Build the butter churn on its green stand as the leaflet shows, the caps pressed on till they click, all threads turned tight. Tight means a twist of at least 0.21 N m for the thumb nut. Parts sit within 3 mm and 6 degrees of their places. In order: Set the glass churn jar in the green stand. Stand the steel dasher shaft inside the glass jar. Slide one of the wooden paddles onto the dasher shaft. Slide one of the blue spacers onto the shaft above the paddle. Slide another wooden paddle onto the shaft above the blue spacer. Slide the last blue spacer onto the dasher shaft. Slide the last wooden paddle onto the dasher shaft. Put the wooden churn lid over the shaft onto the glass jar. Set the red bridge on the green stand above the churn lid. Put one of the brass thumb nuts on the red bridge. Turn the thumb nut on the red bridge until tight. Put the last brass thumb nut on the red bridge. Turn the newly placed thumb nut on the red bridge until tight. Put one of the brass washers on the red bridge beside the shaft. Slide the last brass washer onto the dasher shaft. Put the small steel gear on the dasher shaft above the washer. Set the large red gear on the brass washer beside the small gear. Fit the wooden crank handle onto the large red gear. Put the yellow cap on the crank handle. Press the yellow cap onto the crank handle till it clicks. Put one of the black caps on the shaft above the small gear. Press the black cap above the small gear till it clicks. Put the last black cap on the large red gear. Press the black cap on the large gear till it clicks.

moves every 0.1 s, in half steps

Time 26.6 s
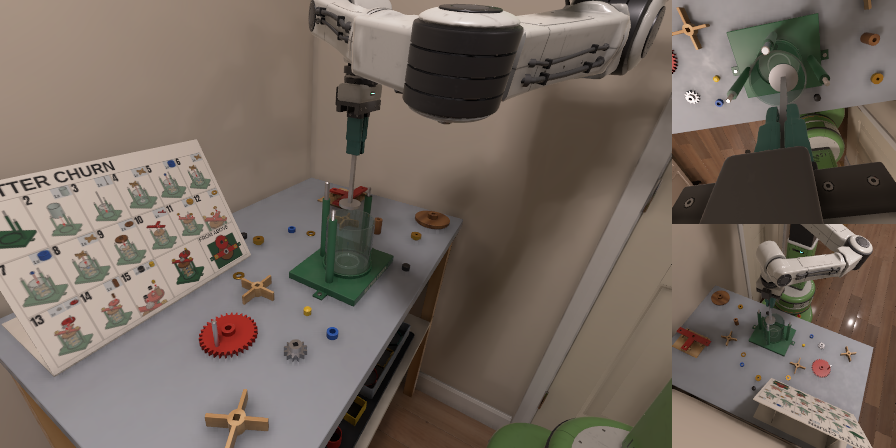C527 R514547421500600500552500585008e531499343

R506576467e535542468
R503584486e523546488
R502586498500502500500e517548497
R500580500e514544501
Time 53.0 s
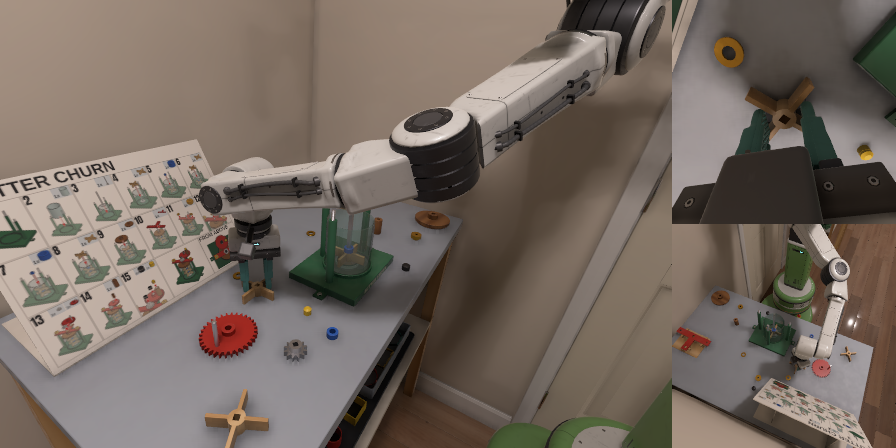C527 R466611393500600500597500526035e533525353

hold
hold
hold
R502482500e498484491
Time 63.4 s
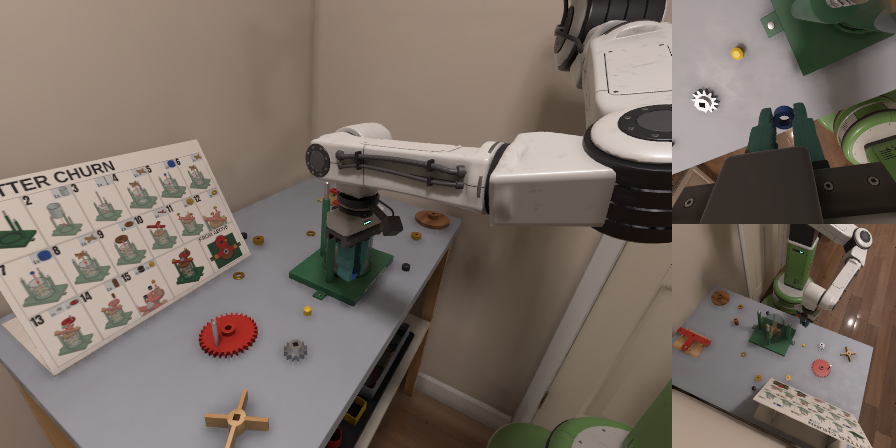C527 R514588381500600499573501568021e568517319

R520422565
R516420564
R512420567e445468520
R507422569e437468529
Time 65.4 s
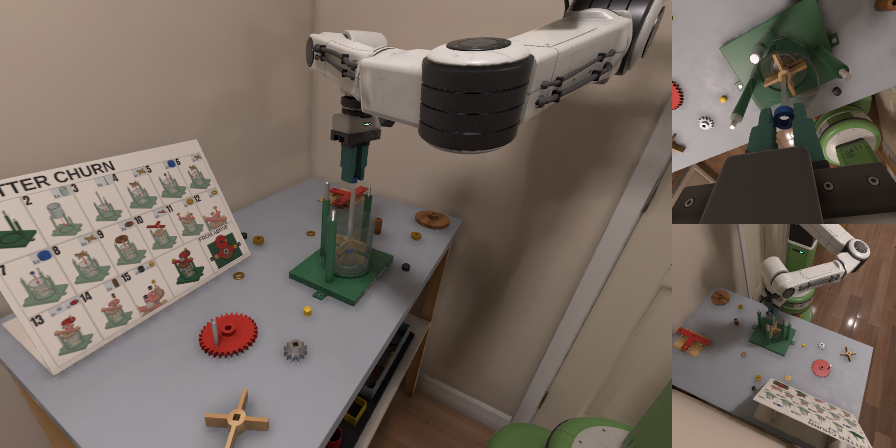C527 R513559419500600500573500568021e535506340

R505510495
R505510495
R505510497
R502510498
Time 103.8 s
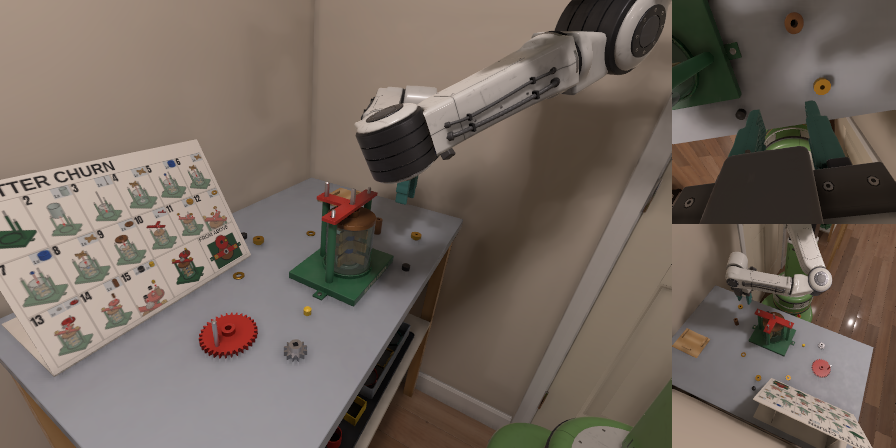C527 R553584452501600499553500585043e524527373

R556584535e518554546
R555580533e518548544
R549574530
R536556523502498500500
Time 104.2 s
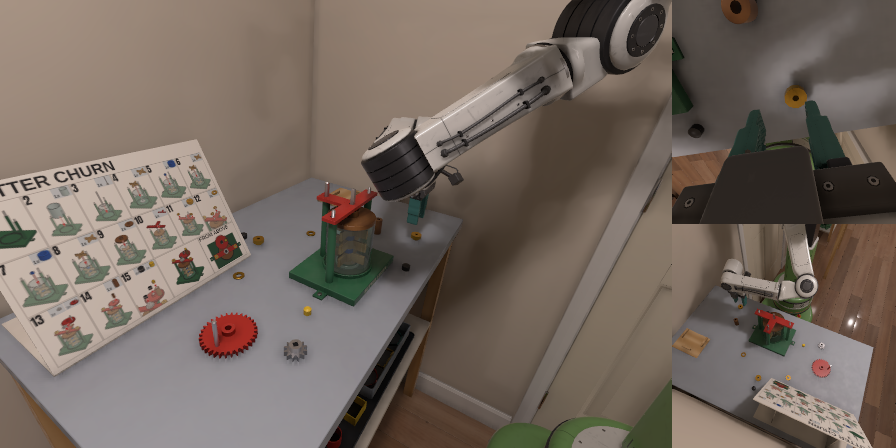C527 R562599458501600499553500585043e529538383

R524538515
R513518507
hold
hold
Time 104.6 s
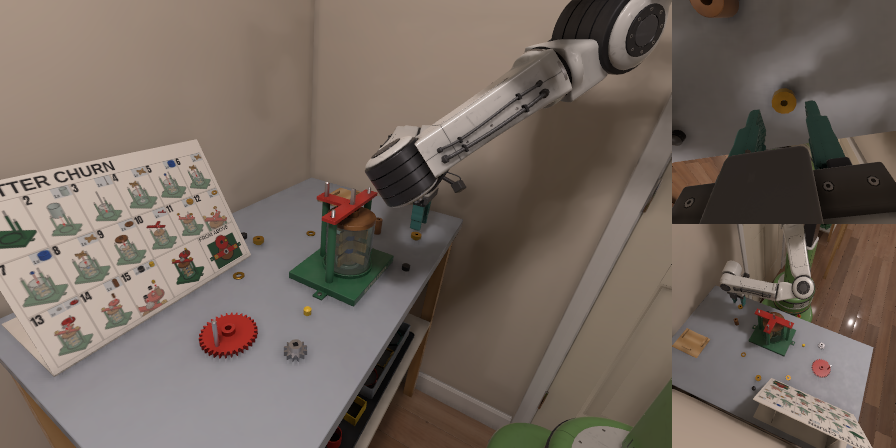C527 R566604460501600500552500585043e531542385

hold
hold
R500518500
R500538500
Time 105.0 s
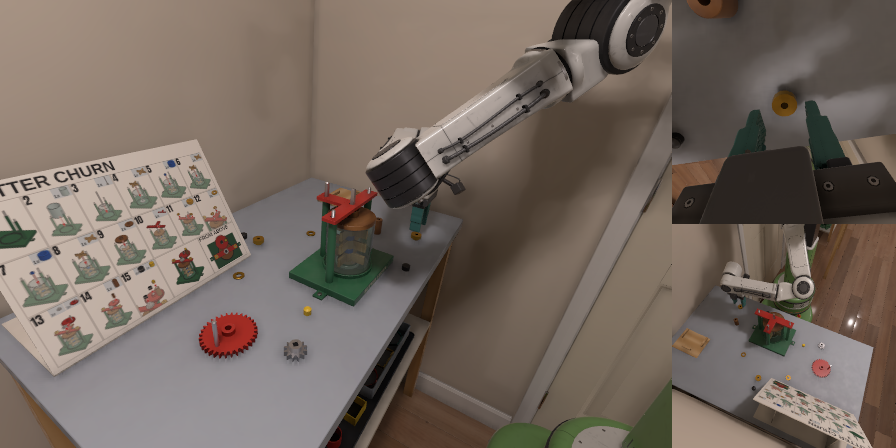C527 R566607460501600500552500585043e531542385

R502544500
R502538500500502502500
R502524500
R500508500500500500500
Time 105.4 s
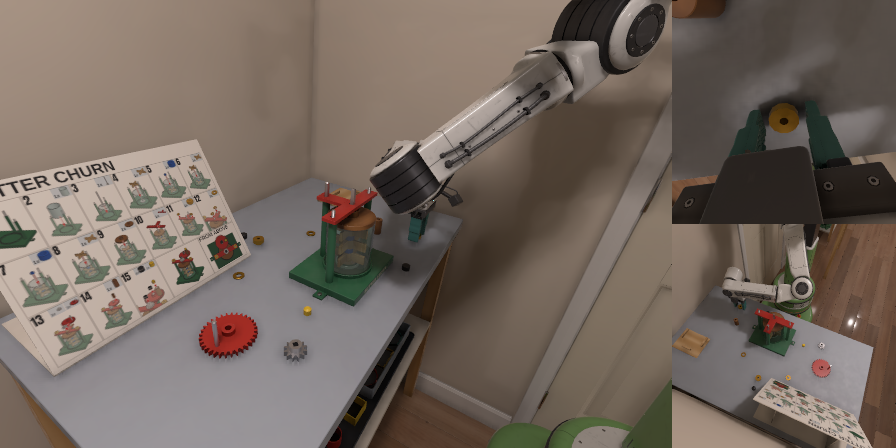C527 R566614460500600500553500585043e533545385

hold
R500498500500500500460
R500500500500500500460
R500500500500500500460
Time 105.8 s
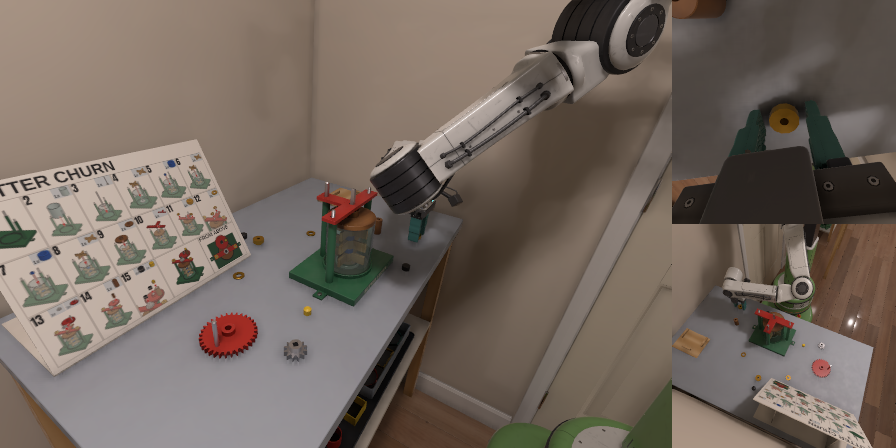C527 R566614460500600500553500585043e533545385

hold
R500498500500500500460
R500498500500500500467
hold
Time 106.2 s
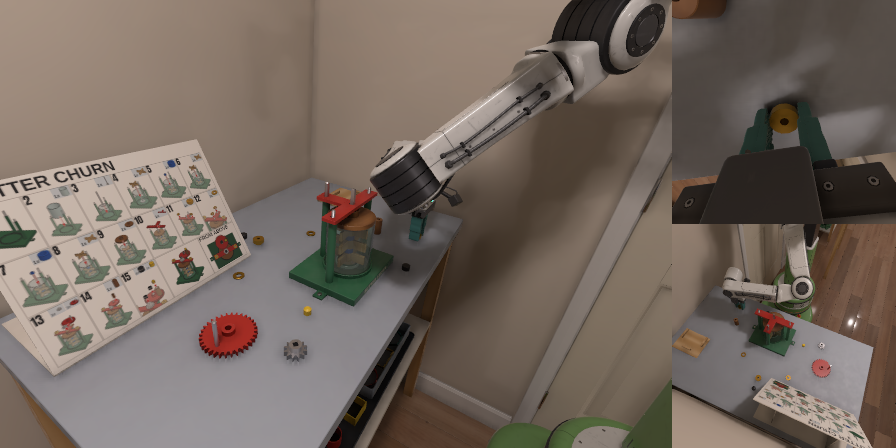C527 R566614460500600500553500585029e533545385

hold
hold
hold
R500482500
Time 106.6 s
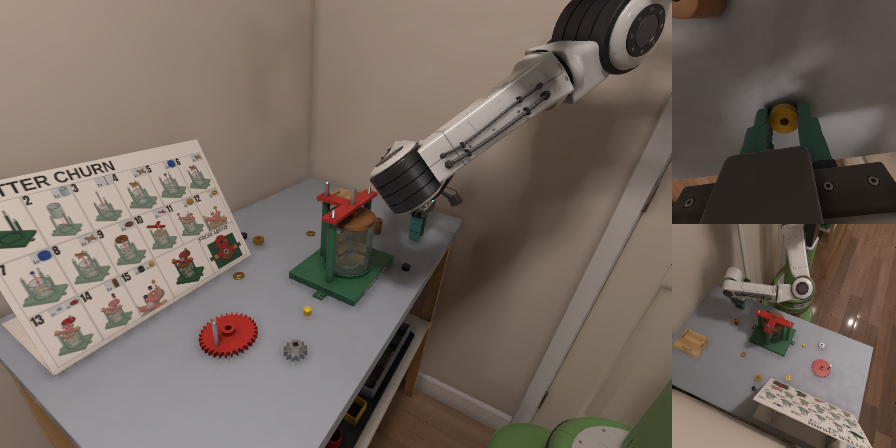C527 R566613460500600500553500585029e533545385

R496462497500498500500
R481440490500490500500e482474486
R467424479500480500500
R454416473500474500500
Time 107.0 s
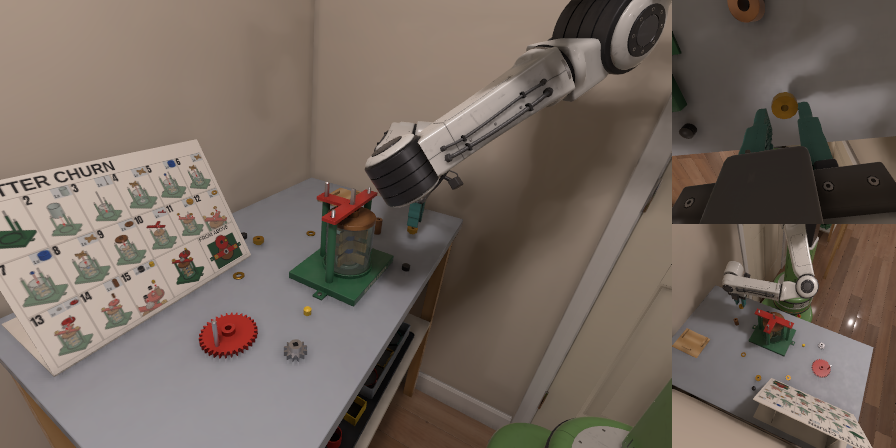C527 R561600457500600500544500590030e530540382

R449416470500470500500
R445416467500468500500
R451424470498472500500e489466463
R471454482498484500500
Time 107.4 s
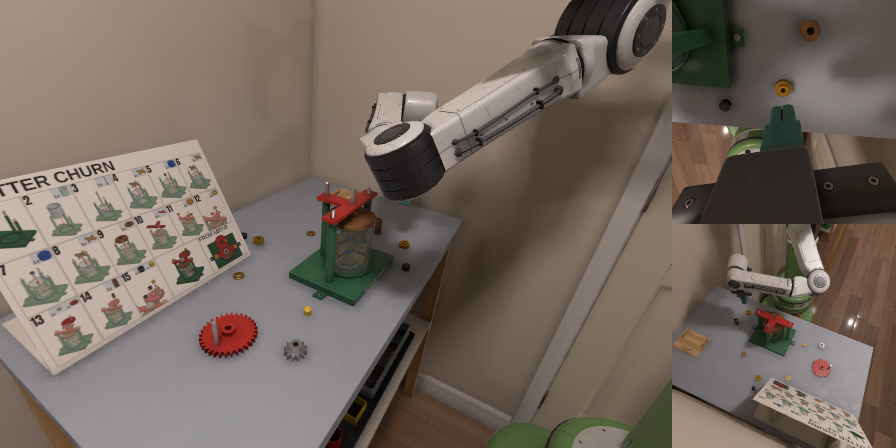C527 R550583451500600500525500597000e528533372

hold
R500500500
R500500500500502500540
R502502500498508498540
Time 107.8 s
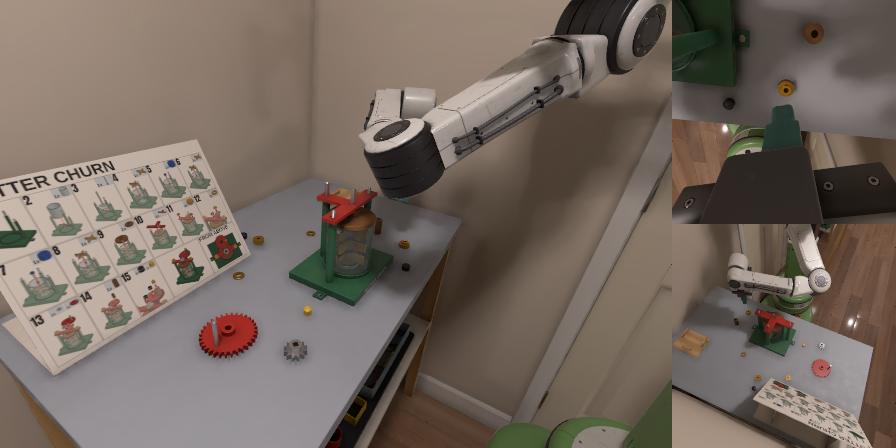C527 R550583451501600500525500597000e528532372

R506504501496520497540
R508510502495534495540
R512514502493548493540
R514516503493556493540
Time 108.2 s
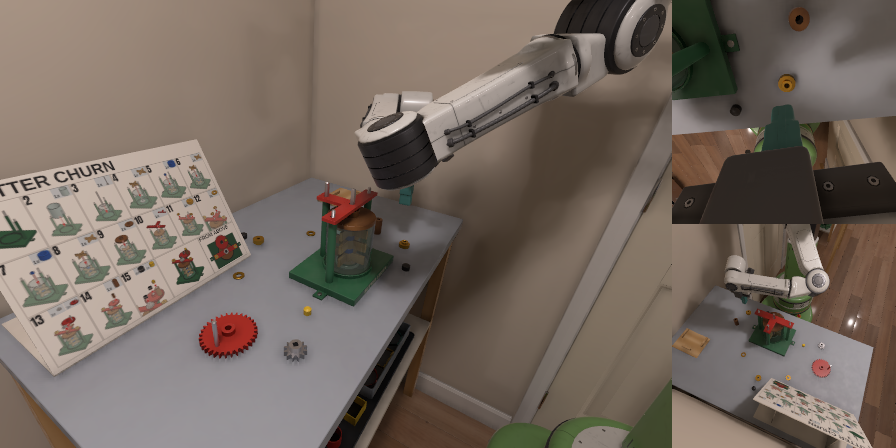C527 R552585451504600495551502586000e526530375

R514516503493560493540
R514516503491560492540
R512516502491560492500e478474541
R512516502492560490500e480476541
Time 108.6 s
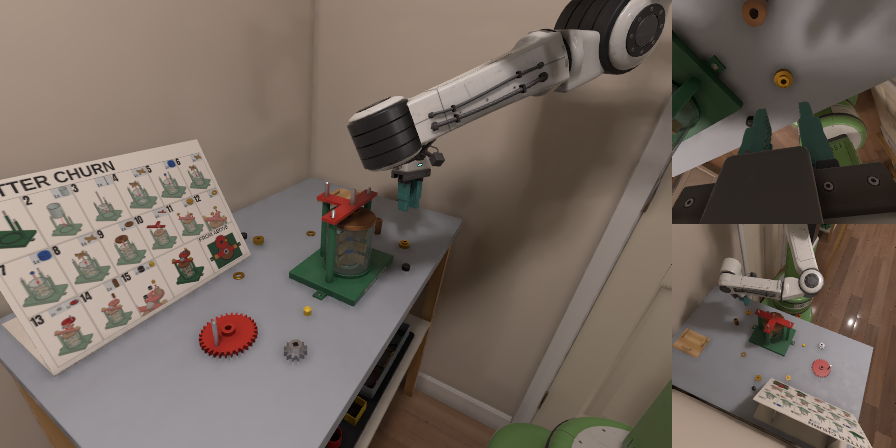C527 R554588452506599488580503560031e522526382

R510516502489560492500
R512516500485558493500
R508516500480556496500
R506514499471552501500
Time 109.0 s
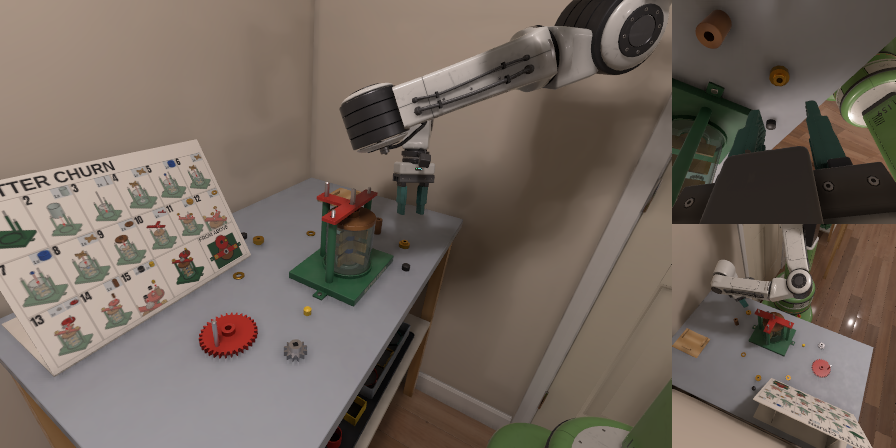C527 R557592452503597475598502520044e518522394

R507512497464550505500e489460620
R505510497462548509500e497456632
R502510498461546511500e509454636
R502510500462546509500e525474627
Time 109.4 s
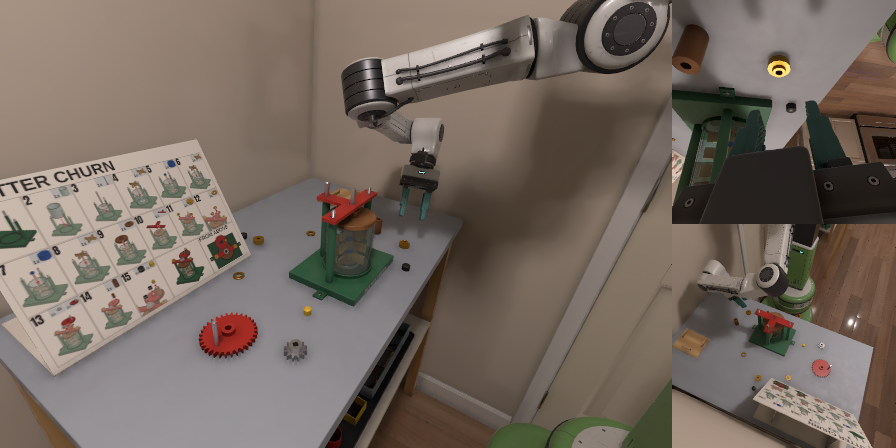C527 R557595451481584449597508478044e518514420

R500508502462548509500e534486612
R500510500462548509500e546490613
R500510502462546509500e553492608
R500516502465536512500e555512586
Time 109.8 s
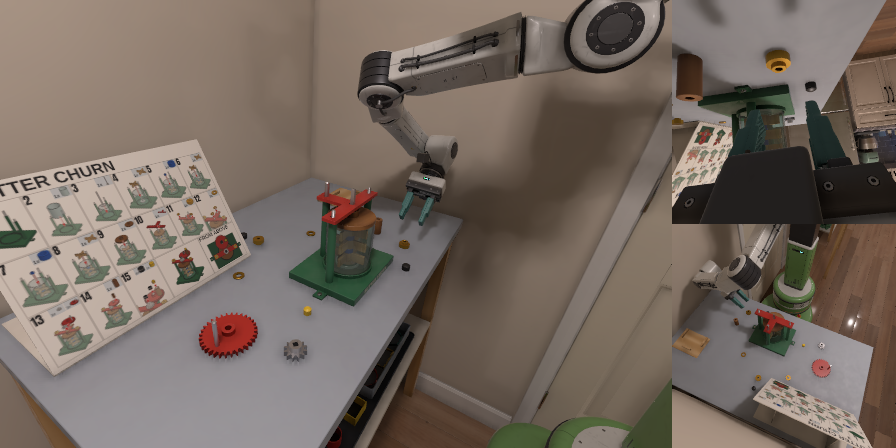C527 R557597452457566438583502445044e527512444

R500526500469524512500e555534561
R502532500475512514500e549540542
R502530500483504513500e541538528
R500520498490500508500e524524515
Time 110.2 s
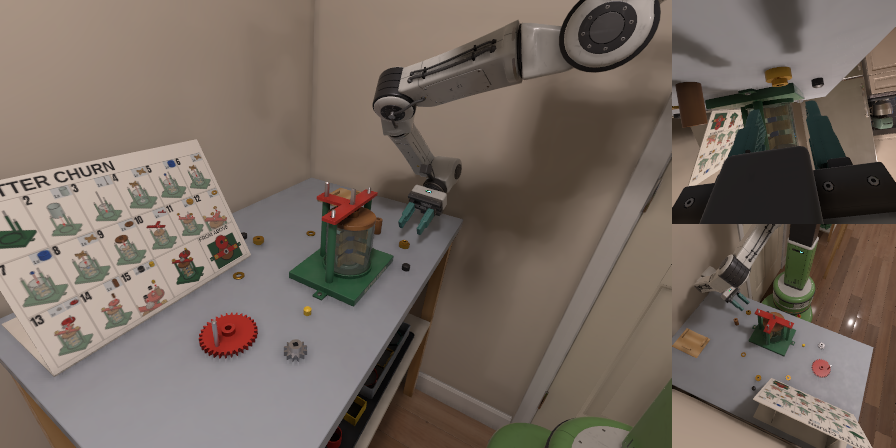C527 R558604452446550432578500438044e537519455

hold
hold
hold
R495510495
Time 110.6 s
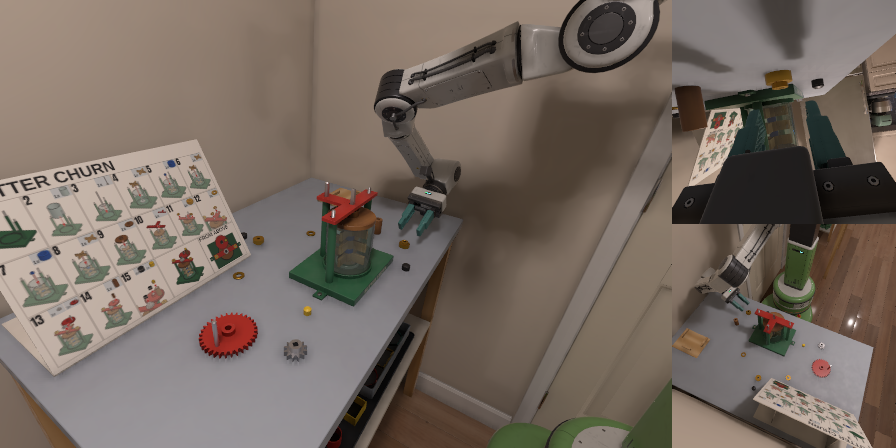C527 R557604452446550432579500438044e538520455

R492522490
R489530486
R489530484
R492526488
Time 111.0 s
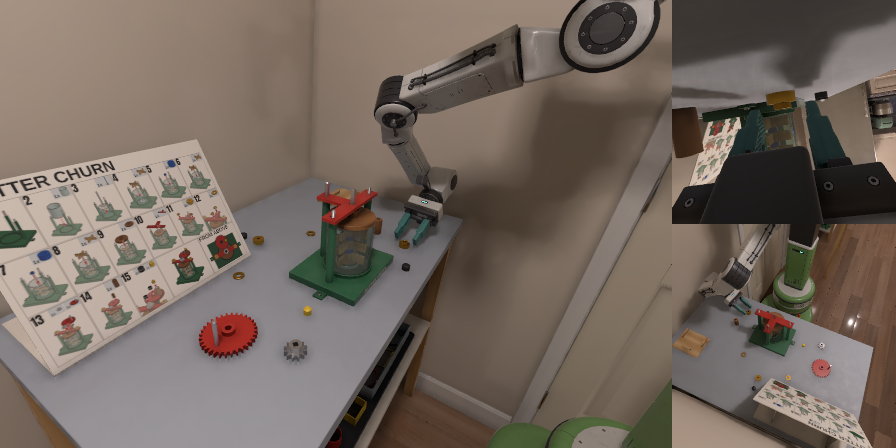C527 R555610448446550432579500438044e538524453

R495518493
R498510498
hold
hold
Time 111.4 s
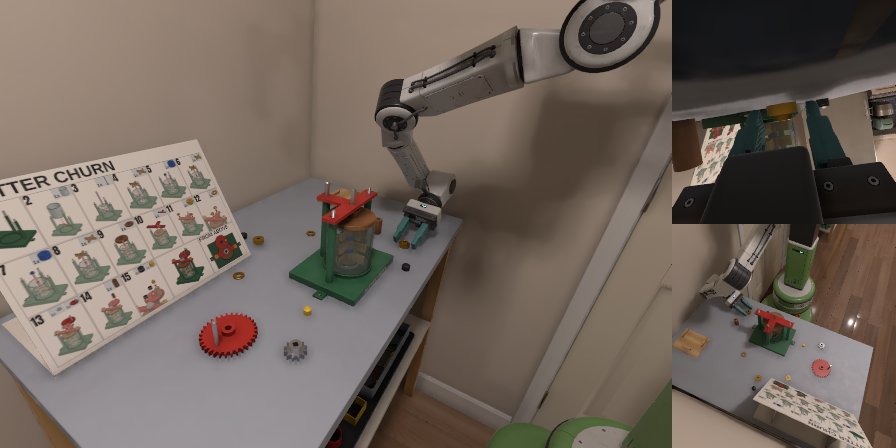C527 R555612448446550432579500438044e539525453

R500498500502500500460
R500498500502500500460
R500500500500500500460
hold
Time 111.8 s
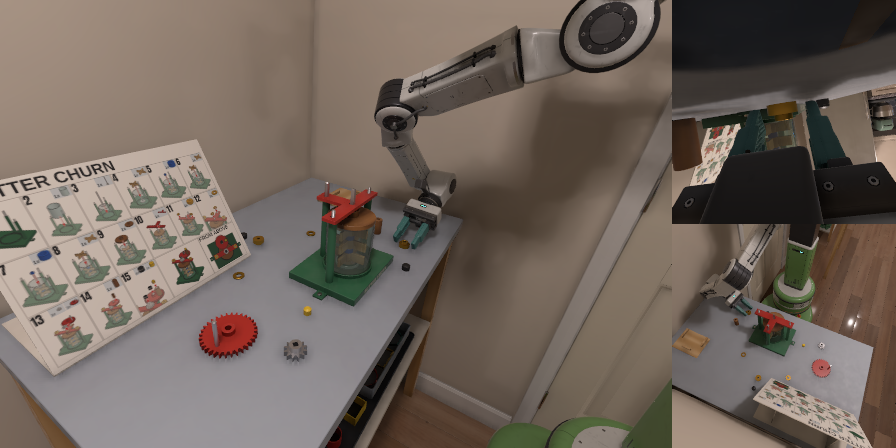C527 R555612448446550432579500438044e539525453

hold
R500498500500500500460
hold
hold
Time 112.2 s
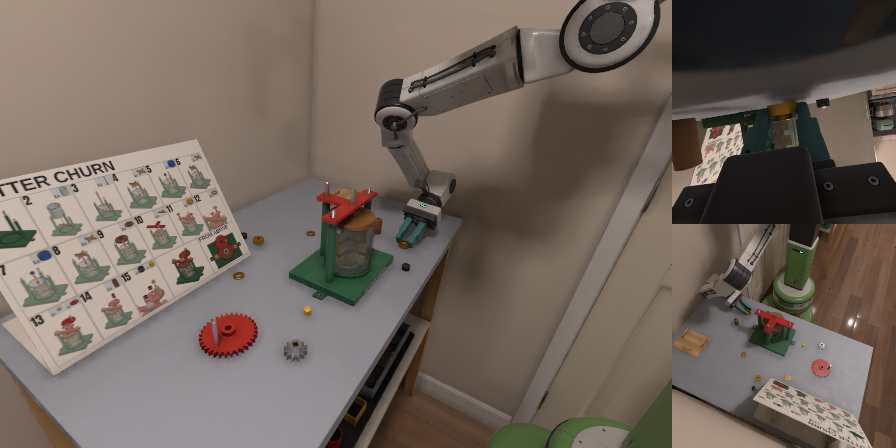C527 R555612448446550432579500438027e539525453

hold
hold
hold
hold
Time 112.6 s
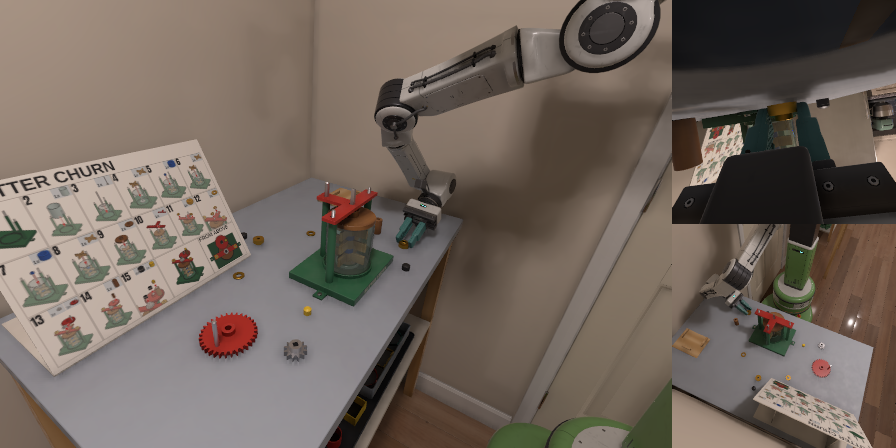C527 R555612448446550432579500438027e539525453

R502492500502500498500
R502484500507498495500
R504486501514494489500
R506494499519492483500
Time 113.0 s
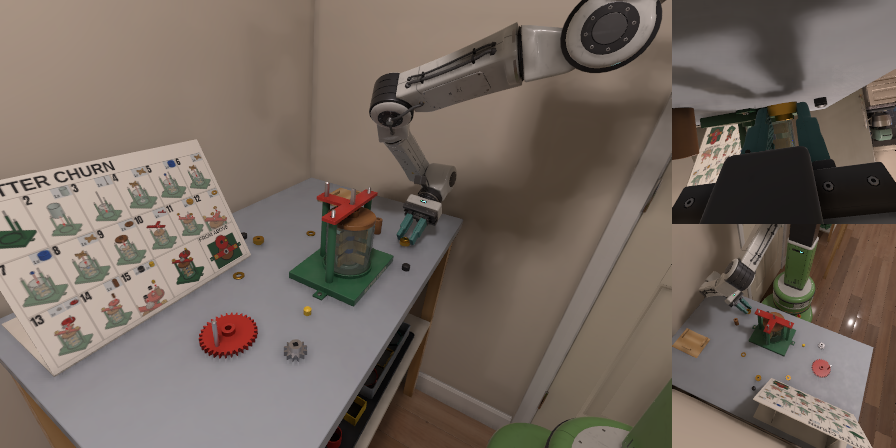C527 R555610448451558435580500440027e535522450

R506496499526492481500e459472460
R506496499528492481500
R508498500528490479500
R508498500528490479500
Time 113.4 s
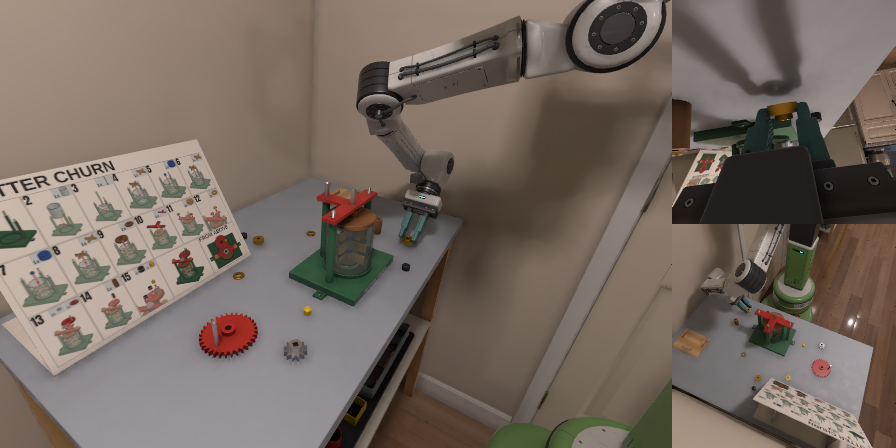C527 R557610448463574444584500445027e526517440

R506498499530490481500
R508500500530490481500
R508502502532490482500e468480431
R508500500532490482500e473482428
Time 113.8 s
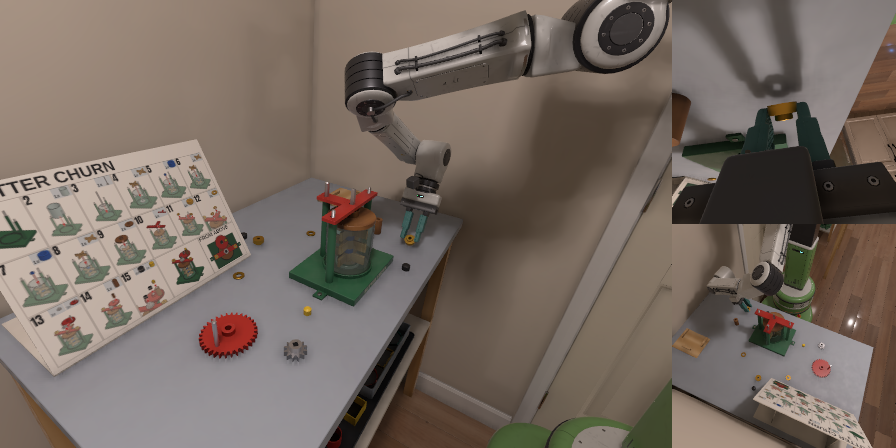C527 R558610448480591464588500452027e519513425

R508500500532490484500
R508500500532490484500
R508500502532490484500
R508502502532490484500
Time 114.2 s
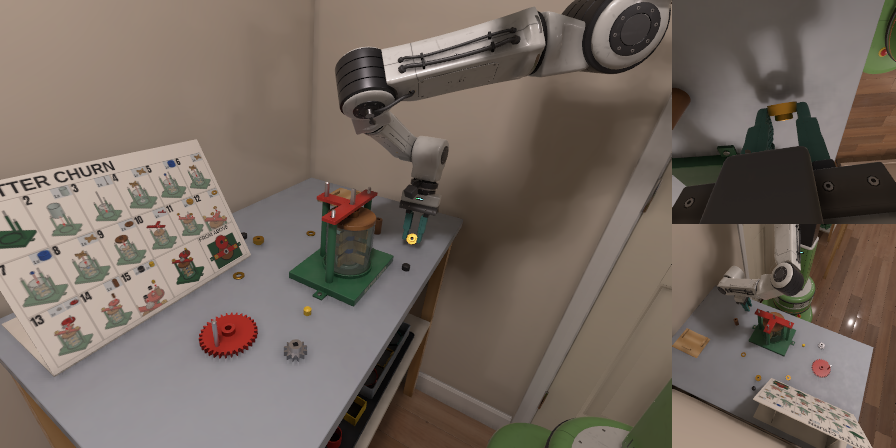C527 R560610449493599485591500459027e515511407

R508502500531492486500
R510502500533492486500
R510502502533490486500
R510502502533490486500
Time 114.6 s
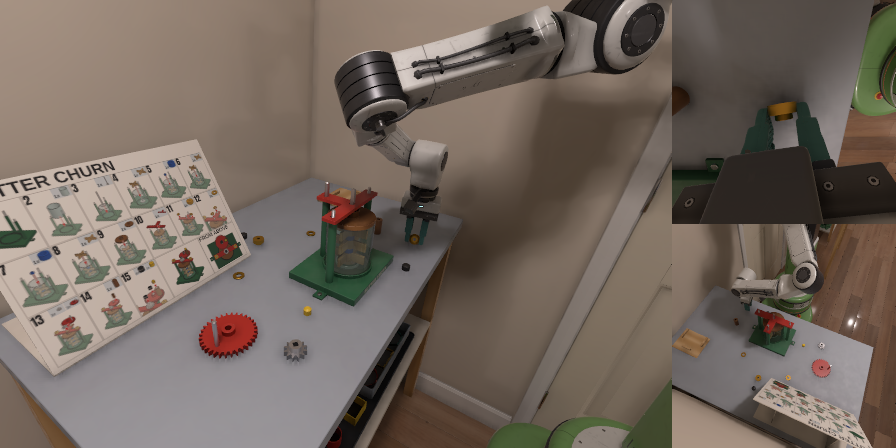C527 R562611449504600509594500465027e515512388

R510502502533490488500
R508504502535490488500
R508504502534490490500
R508504502532492490500
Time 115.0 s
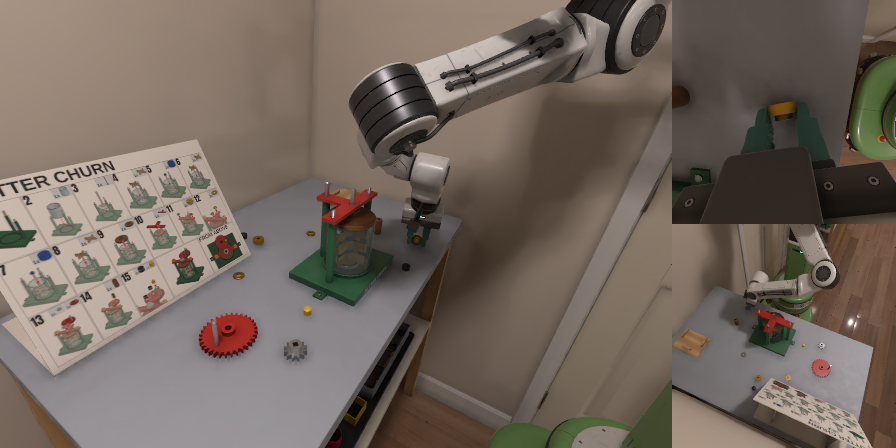C527 R564611449510593534596500472027e521515368

R507502503528492491500
R506502503522494494500
R504504501513496496500
R502508498
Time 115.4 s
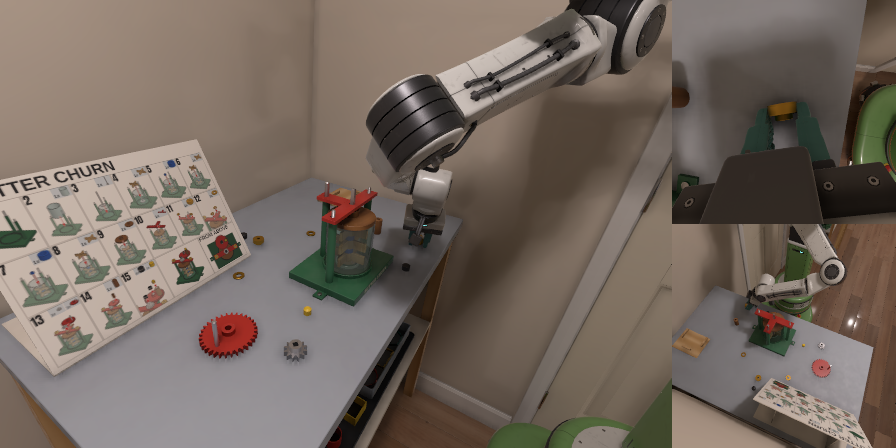C527 R565612450512588547597500476027e526518358

hold
hold
hold
R500500500500500500513
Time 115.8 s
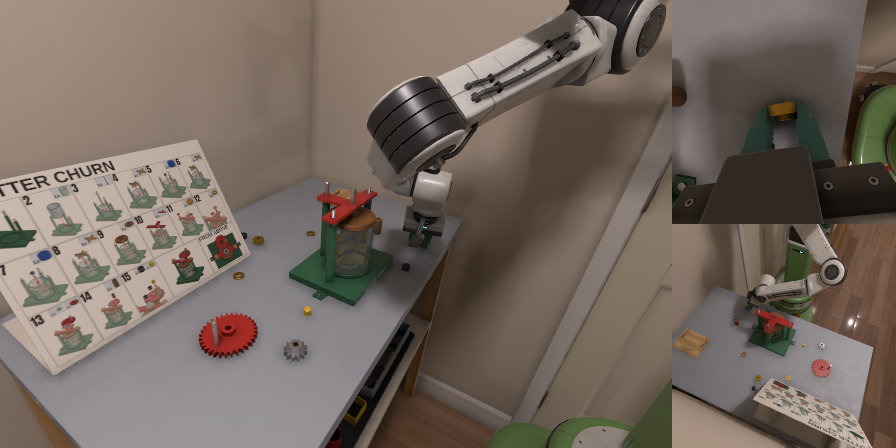C527 R565613450512587547597500476027e527518358

hold
hold
hold
hold
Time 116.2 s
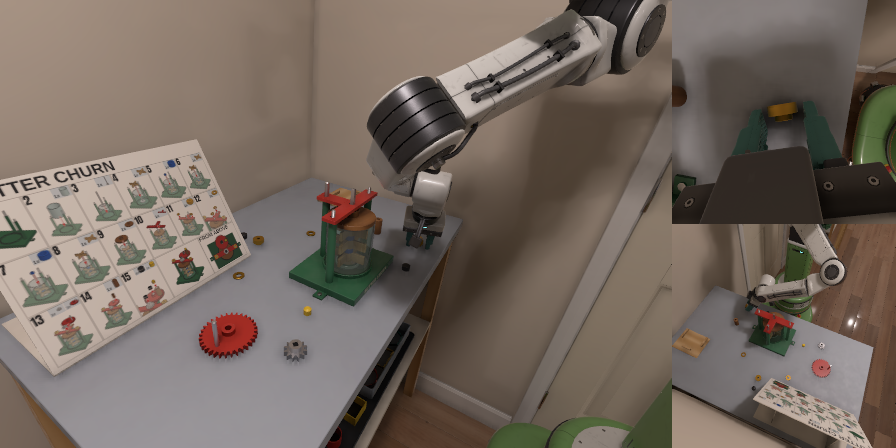C527 R565613450512587547597500476040e527518358

hold
R500498500498500502500
R500498500491500502500
R500498500483500505500
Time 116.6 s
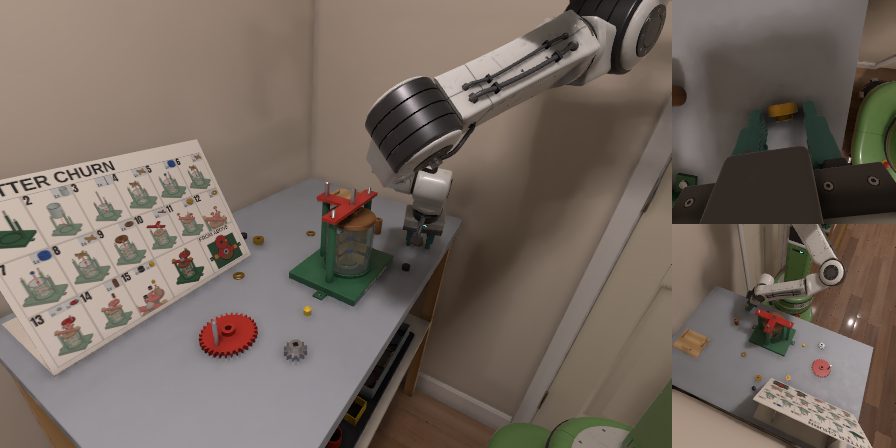C527 R565613449511590543597500476040e526518359

R500498502474500507500
R502498502468500508500e470502570
R500498500466500510500
R498498500464500509500
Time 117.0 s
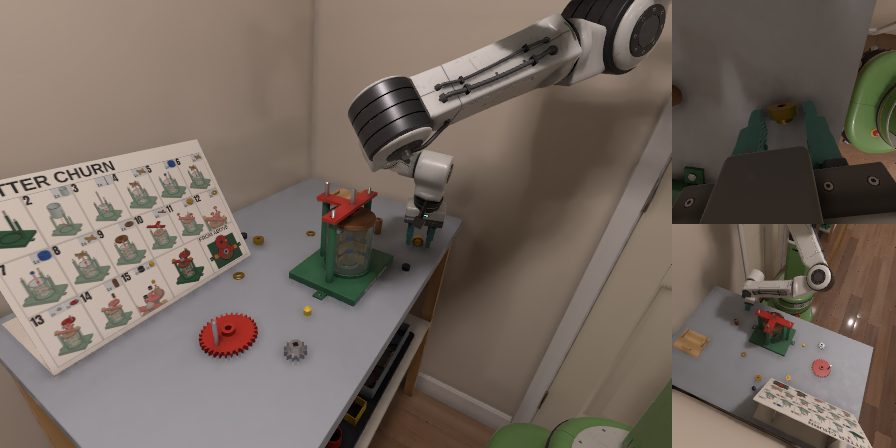C527 R565612450505598521597500476040e521519372

R500498500464500509500
R502498502464500509500
R502498502464500509500
R500498502464500509500
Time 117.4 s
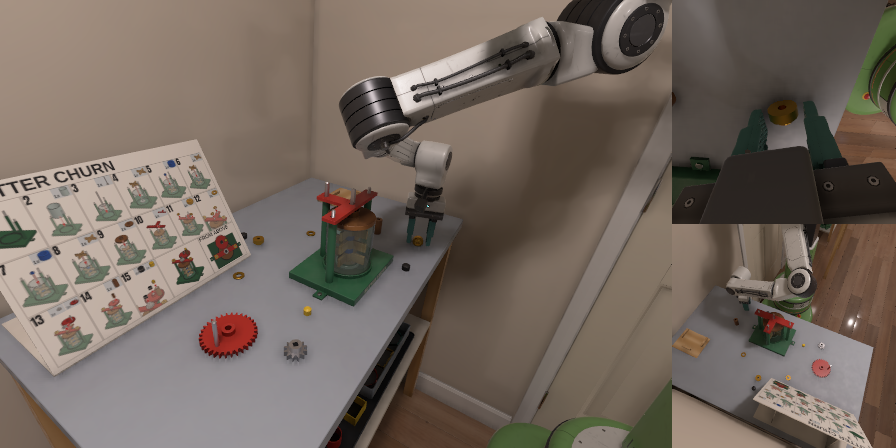C527 R565612450499600494597500476040e518521391

R500498500464500509500
R500498500464500509500
R502498500464500509500
R502500502464500509500
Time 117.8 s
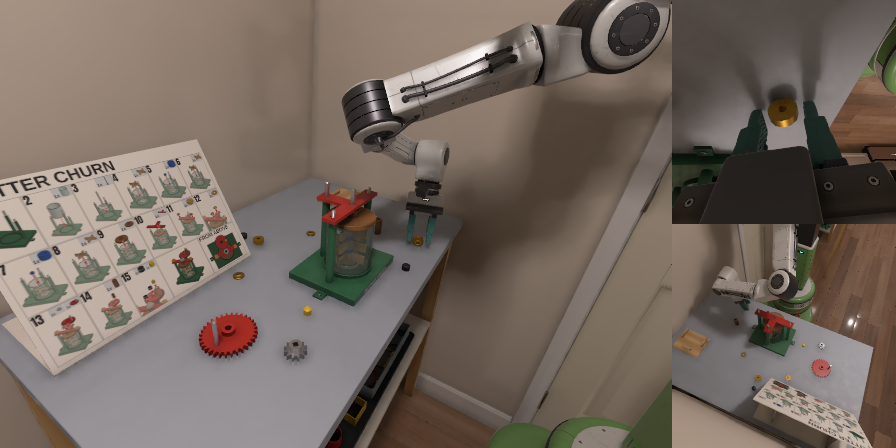C527 R565612450492594468597500476040e519523410

R500500502464500509500
R500500500464500509500
R500500500464500509500
R500500500464502509500e531512571
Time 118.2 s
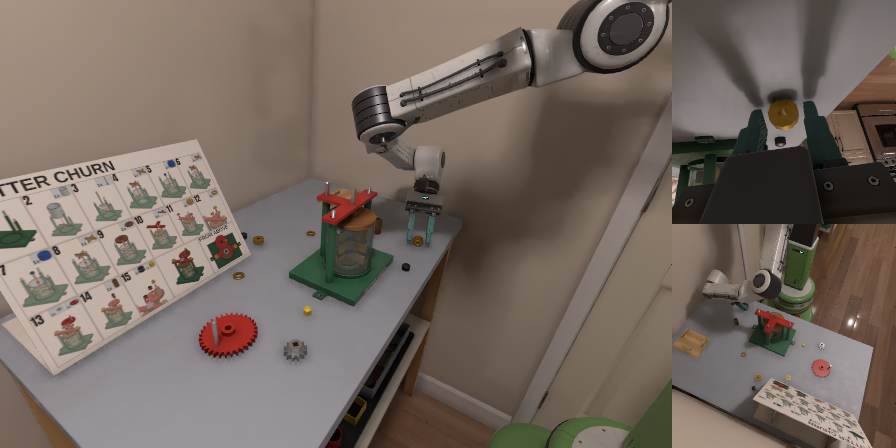C527 R565612450486581443597500476040e524526425

R500500500464502509500
R502500500466500510500
R502500500468500510500e538516556
R500498500472500507500e533504553
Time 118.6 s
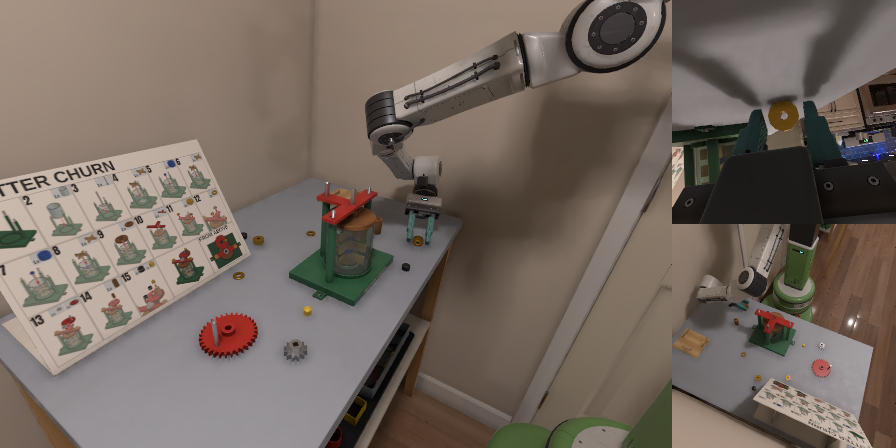C527 R565612450481564425597500475040e532530439

R500500500480500506500
R500500500489500504500e514498525
hold
hold
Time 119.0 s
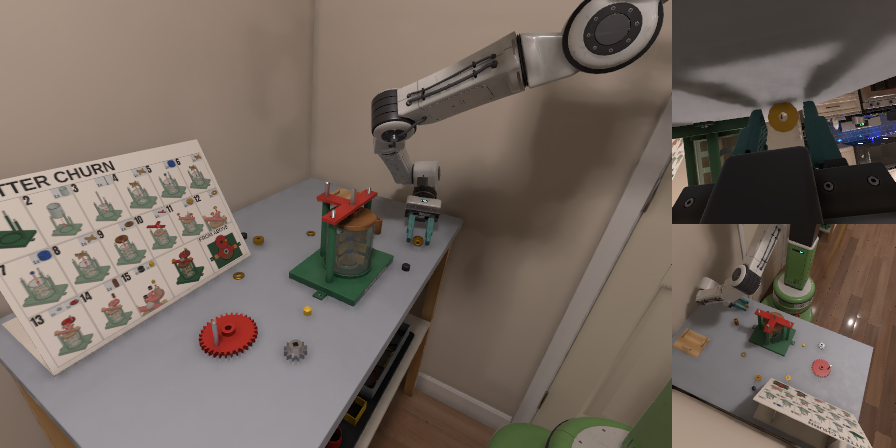C527 R565612450480557421597500476040e535529445

hold
R500500500500500500460
hold
R500498500
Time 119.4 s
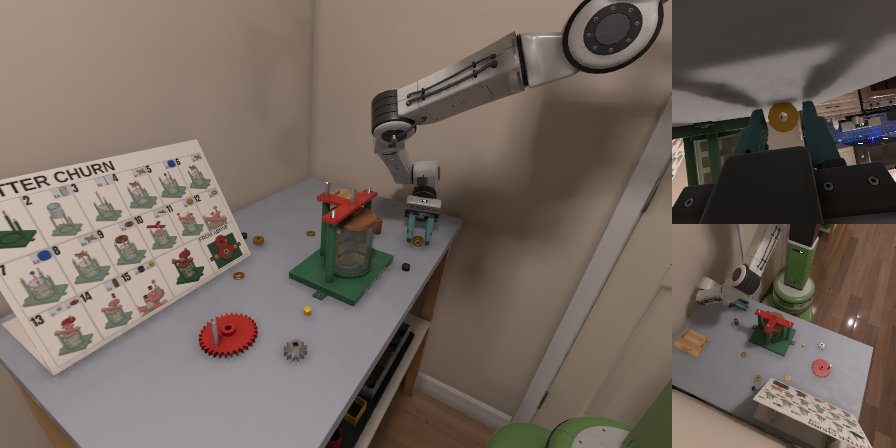C527 R565612450480557421597500476034e535529445

hold
hold
R500500500
hold
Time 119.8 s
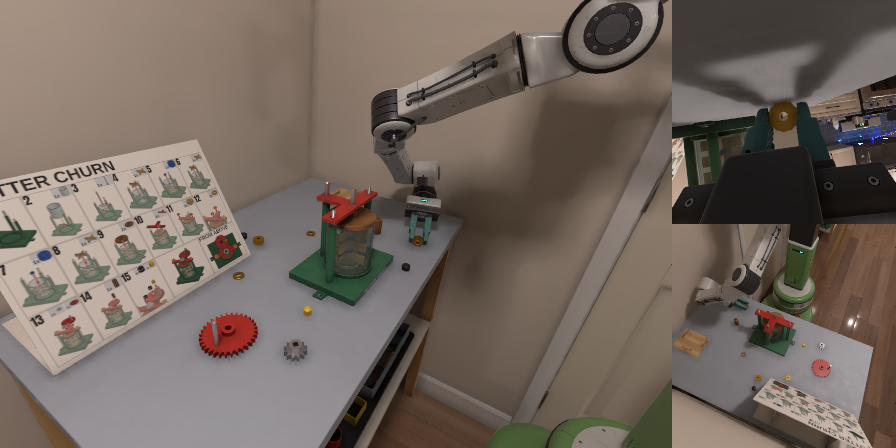C527 R565612450480558421597500476027e535529445

R500494500504500499500
R500490500511500498500
R500490500521500496500
R500496500528500491500
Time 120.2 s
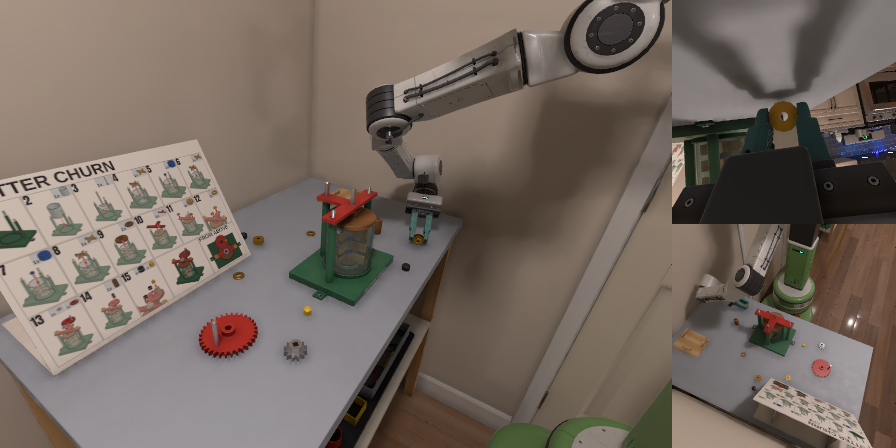C527 R565611450481567428597500475027e532527441

R500498500534500490500
R500500500536498491500
R502500500536500491500e464476442
R500500500536500491500
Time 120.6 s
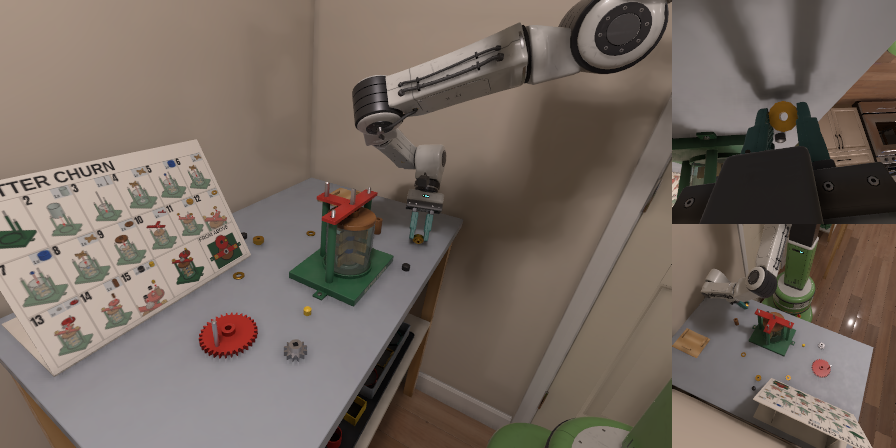C527 R565611451487584448597500475027e524522430

R500500500537500489500
R500502500537500489500
R502500500536500491500
R502500500538500491500e482486425
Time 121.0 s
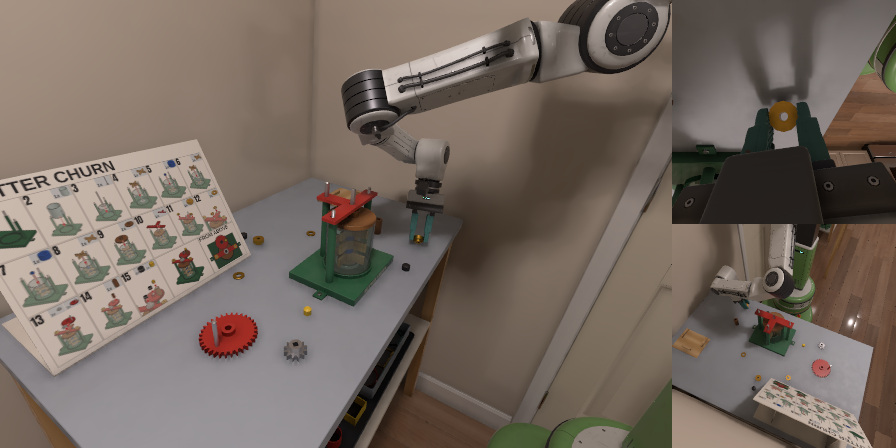C527 R565611451493595470597500476027e518519414

R502502502538500491500
R500502502537500489500
R500502502537500489500
R500502500536500491500
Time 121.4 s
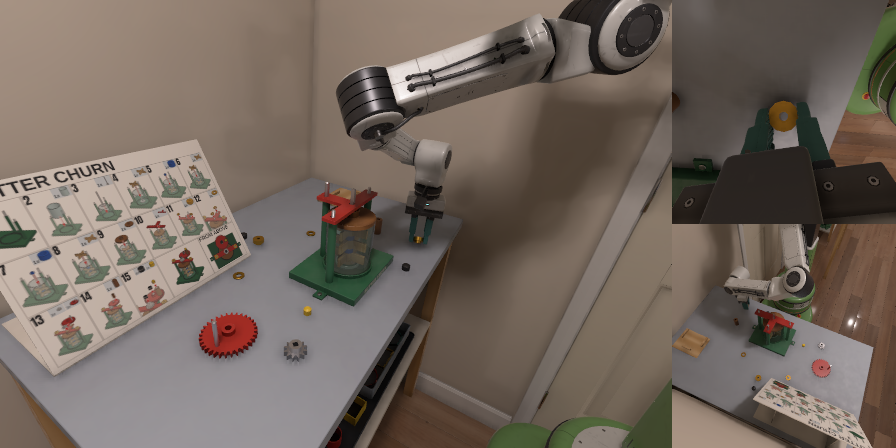C527 R565612451501600501597500476027e516517396

R502502500538500491500
R502502502538500491500
R502502502536500491500
R502502500534500490500
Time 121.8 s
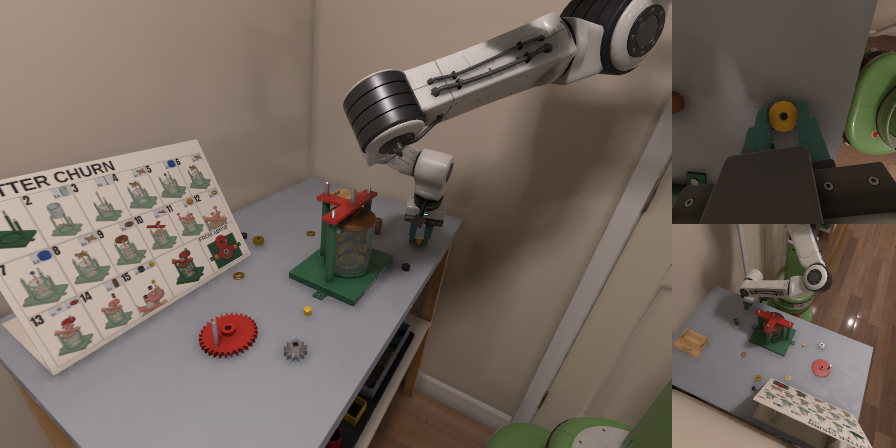C527 R565612452507596528597500475027e519518376

R500502500530500492500
R500502500526500493500
R500504500515500497500
R498506500506500499500
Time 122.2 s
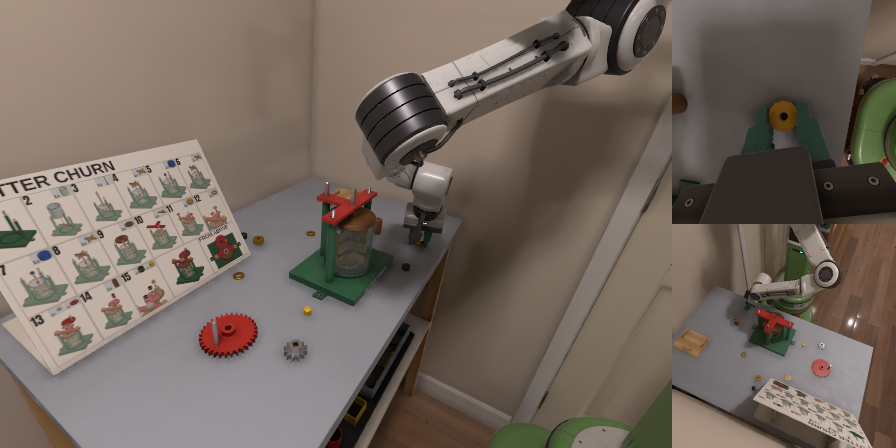C527 R565613452510590542597500475027e523518365

hold
R500502500
hold
hold
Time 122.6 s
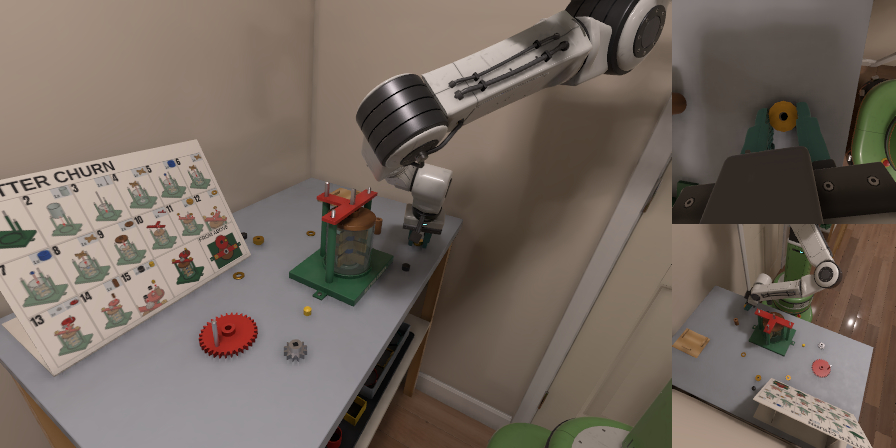C527 R565614452511590543597500476027e523518364

R502500500500500500515
hold
hold
R500500500
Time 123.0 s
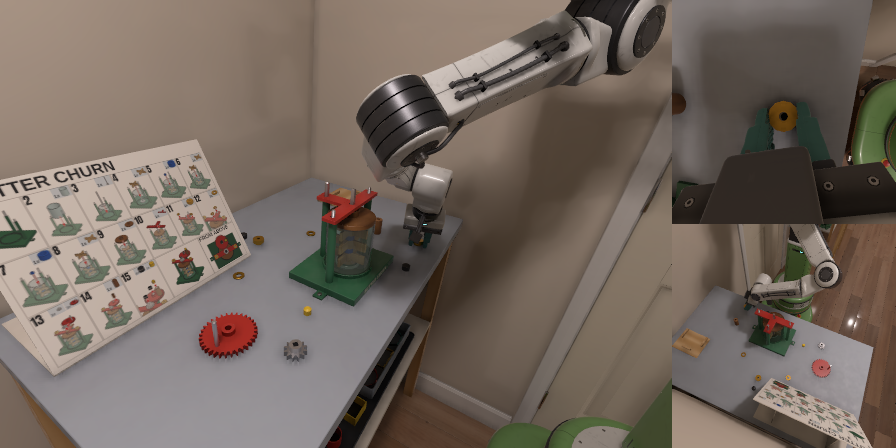C527 R565614452511590543597500476027e524518364

hold
hold
hold
hold
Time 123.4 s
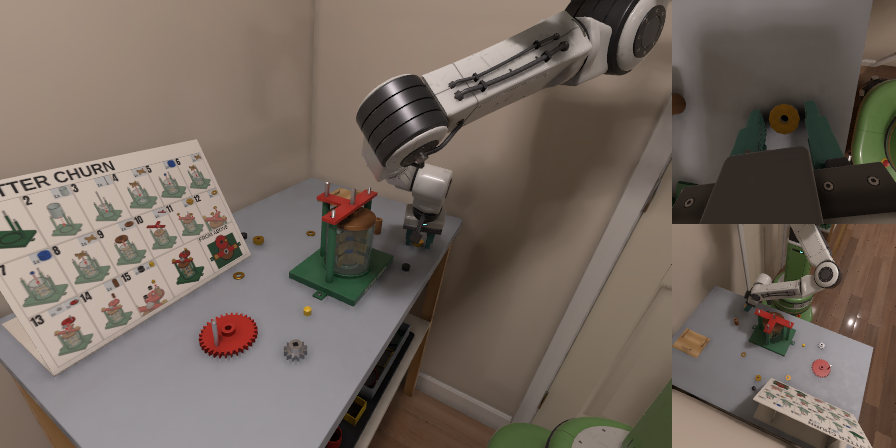C527 R565614452511590543597500475042e524518364

R500500500498500500500
R500498500491500502500
R500498500483500505500
R500498500477500506500e482498554
